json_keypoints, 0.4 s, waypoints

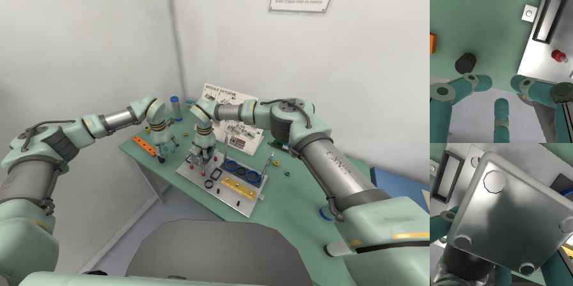R 540 70 967, 0 -1 -100, -51 -86 1, 27, tips 0 -50 146, 5 5 146, -5 5 146. L 540 252 978, 0 0 -100, 24 -97 0, 26, tips 0 21 146, 18 -11 146, -18 -10 147. Base. Camera 111 7 1493, 69 4 -72, 5 -100 0
{"right": {"points": [540.0, 70.7, 1086.5, 552.1, 90.0, 966.4, 528.2, 49.4, 966.7], "thumb": [0.0, -50.3, 145.6], "index": [5.1, 5.2, 146.2], "middle": [-4.5, 5.4, 146.1]}, "left": {"points": [539.3, 252.5, 1098.5, 545.3, 229.9, 978.6, 534.4, 274.4, 978.4], "thumb": [0.0, 20.9, 146.2], "index": [18.1, -10.5, 146.1], "middle": [-18.1, -10.2, 146.5]}, "base": [0.0, 0.0, 0.000]}

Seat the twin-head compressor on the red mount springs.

{"right": {"points": [539.2, 68.7, 1060.6, 555.6, 94.8, 940.7, 524.9, 42.9, 940.4], "thumb": [0.0, -16.4, 137.0], "index": [-29.7, -17.6, 110.3], "middle": [29.7, -17.5, 111.0]}, "left": {"points": [538.8, 251.9, 1098.9, 544.8, 229.4, 978.9, 533.8, 274.0, 978.8], "thumb": [0.0, 21.0, 146.2], "index": [18.2, -10.6, 146.1], "middle": [-17.8, -10.2, 146.7]}, "base": [-0.1, -0.1, 0.000]}
